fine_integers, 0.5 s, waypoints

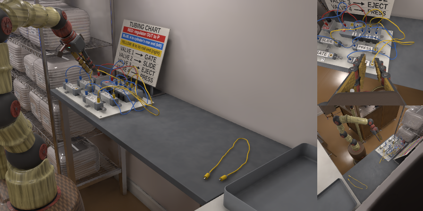R 415 298 223, 54 17 -83, 29 -96 -1, 24. Camera -170 -1027 635, 54 75 -39, 81 -59 0
41530,29776,22292,-28826,-4235,-8897,2392

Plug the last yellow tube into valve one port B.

44552,9483,19601,-29648,-4928,-6389,2392
